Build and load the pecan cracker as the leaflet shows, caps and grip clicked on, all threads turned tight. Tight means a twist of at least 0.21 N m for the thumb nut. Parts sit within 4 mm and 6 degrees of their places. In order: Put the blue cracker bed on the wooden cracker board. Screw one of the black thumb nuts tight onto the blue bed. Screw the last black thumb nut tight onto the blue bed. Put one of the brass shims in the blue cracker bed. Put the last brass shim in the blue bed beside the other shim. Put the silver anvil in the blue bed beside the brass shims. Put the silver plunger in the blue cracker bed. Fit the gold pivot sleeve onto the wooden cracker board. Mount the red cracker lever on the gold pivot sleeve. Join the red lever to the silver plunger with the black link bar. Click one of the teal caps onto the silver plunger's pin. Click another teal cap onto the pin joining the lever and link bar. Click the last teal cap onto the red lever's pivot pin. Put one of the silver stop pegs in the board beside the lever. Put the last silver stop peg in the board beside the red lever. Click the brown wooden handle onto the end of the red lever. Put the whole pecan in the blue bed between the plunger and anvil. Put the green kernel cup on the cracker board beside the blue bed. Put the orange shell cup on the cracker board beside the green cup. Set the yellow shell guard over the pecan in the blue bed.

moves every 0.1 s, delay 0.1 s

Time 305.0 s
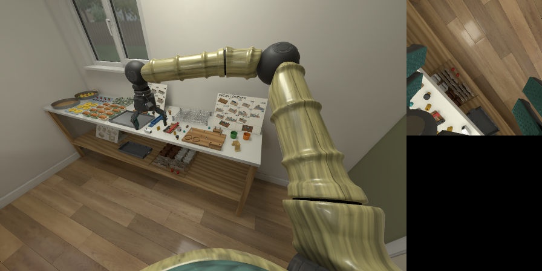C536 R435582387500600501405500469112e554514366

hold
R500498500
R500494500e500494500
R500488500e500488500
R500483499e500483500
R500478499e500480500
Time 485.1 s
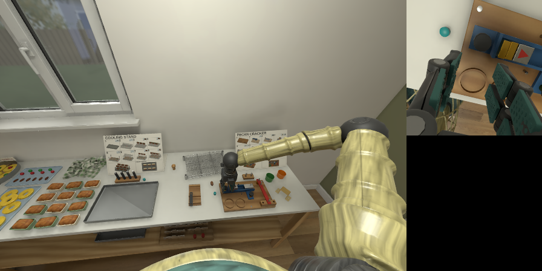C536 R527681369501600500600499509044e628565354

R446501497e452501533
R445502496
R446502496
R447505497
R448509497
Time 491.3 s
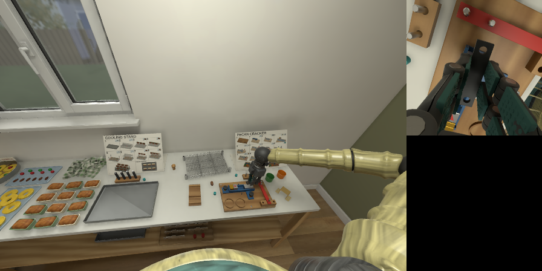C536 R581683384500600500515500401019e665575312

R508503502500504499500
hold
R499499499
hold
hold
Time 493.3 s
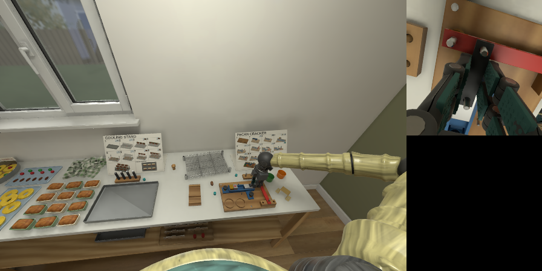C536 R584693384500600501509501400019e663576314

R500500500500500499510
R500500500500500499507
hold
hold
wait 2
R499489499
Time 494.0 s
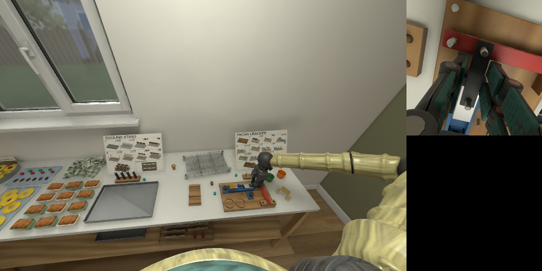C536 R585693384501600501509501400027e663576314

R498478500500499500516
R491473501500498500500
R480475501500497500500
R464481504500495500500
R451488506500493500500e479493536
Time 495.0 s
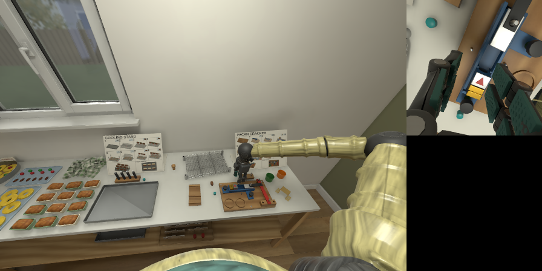C536 R552679388501600501524501403043e648570336

R444500506500492501500e461500537
R445501505500493501500
R446501506500493500500
R445500506500493500500
R445501506500493501500
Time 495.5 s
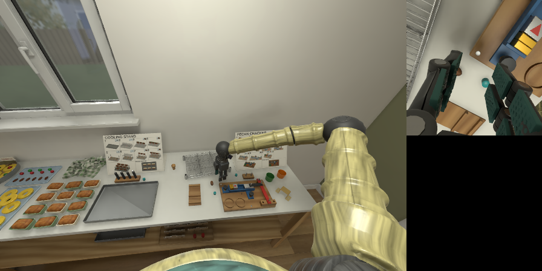C536 R522679391501600501538500408043e624567357

R445500506501493501500e454504526
R445500506501493501500
R446501505500493501500
R445500506500493500500
R445501506500493500500
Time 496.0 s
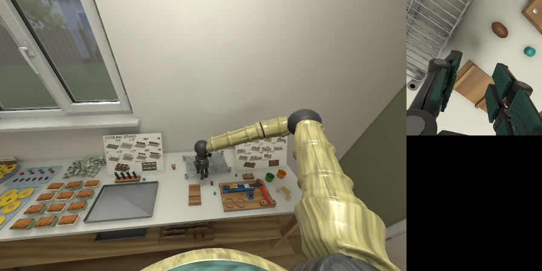C536 R492680394500600500550500413043e598568371

R444501506500492501500e452507515
R445501506501492501500e452508512
R446501506501493501500e450506510
R446502505500493500500
R445499507500493500500
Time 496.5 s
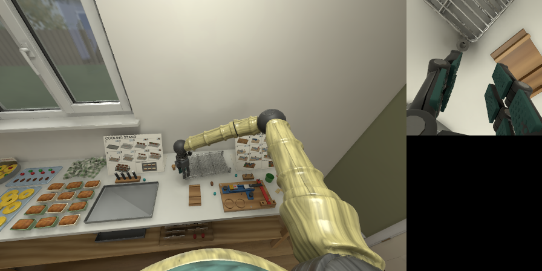C536 R461682397500600500562500421043e569572379

R446500506501493501500e451510504
R446501506501493501500
R446502506501493501500
R445501506501493501500
R445501506500493500500
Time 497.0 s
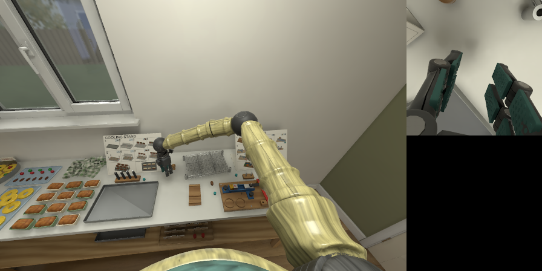C536 R431681400500600500572500431043e541576380

R446502506500493500500
R446506506501493501500
R448510506501493501500
R454519505501493500500
R461526505501493500500
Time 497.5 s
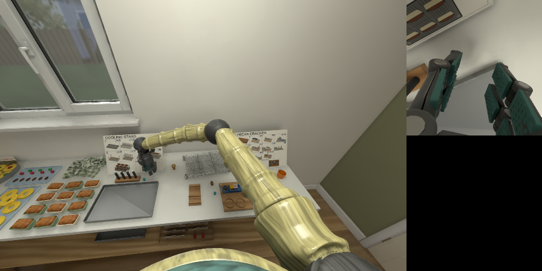C536 R399685403500600499581499442043e505587372

R477527503501495501500
R491522502502497501500
R499512502
hold
hold
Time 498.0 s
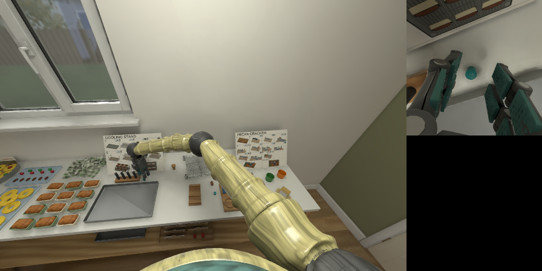C536 R390695404500600500585500448043e496594367

hold
R500507501500500500482
R500514501500499500500
R499518500
R499518500
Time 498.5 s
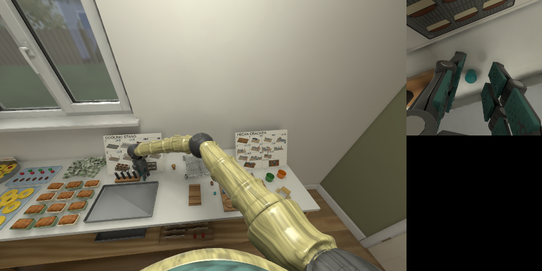C536 R390698404500600500586500448024e496597367

R500516499
R500510500
R500504500
hold
R501500500500500500476
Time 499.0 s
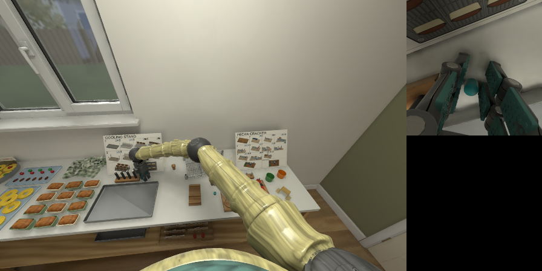C536 R389705404500600500586500448025e494601365

hold
R500500500
hold
hold
hold
R500490500
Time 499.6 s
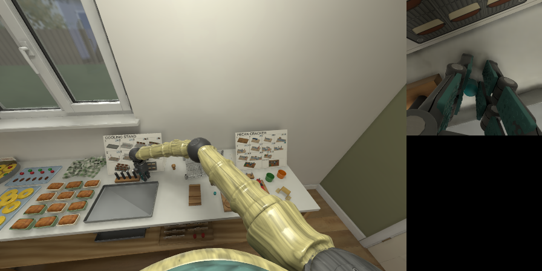C536 R390705404500600500586500448016e494601365

R501479500
R505466500
R510459498
R522458498499499500500
R534463496
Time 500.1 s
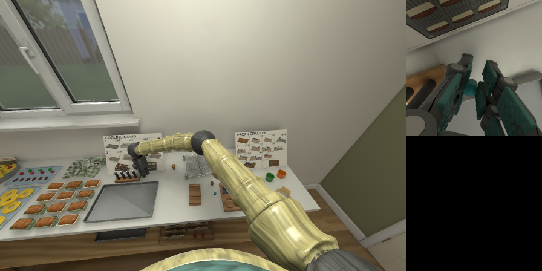C536 R393690404499600501586501449016e504588371

R544473496499499499500e550476517
R550484495499499499500e552484515
R552493495499499499500
R553498494
R554500495499499499500
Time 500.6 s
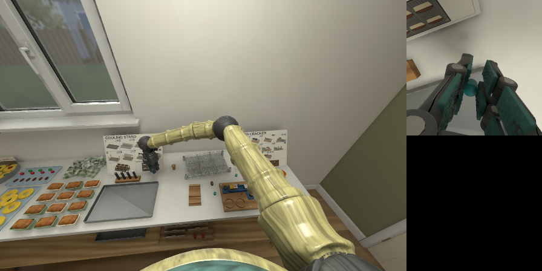C536 R415680402500600501587501450016e526579378

R554501494499499500500
R554501494499499500500
R554501495
R553501494499499499500
R553502494e549498496
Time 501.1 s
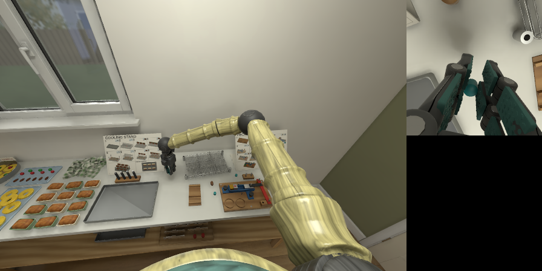C536 R444680400499600501588501452016e554574381

R554501494500499499500
R554501494500499500500
R553501494499499500500
R552500495499499499500
R552501495
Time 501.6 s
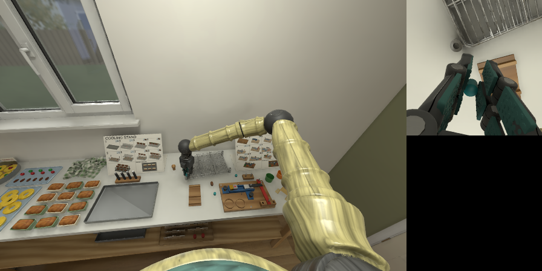C536 R474682397499600501588501453016e581572377

R553501494500499500500e547498483
R553501494500499500500e549500480
R553500494e548499478
R552500494499499499500e545498477
R552501494499498499500e544498475
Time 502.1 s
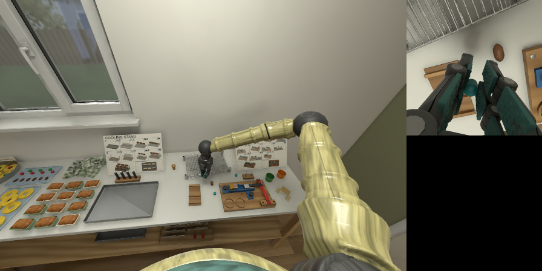C536 R506681394499600501589501455016e613569364

R552501494e543500473
R552500494e543501470
R552501495500499500500
R552501494
R552499495500499499500
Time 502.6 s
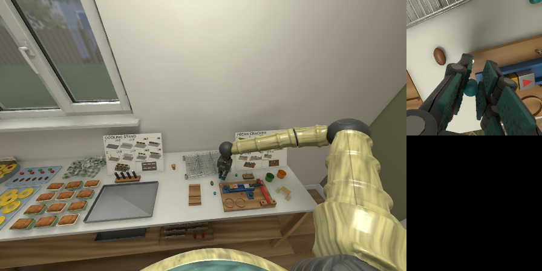C536 R532681391499600500590501457016e633569351

R552500494
R552501494500499499500
R552501494
R550502494
R545503495500499500500
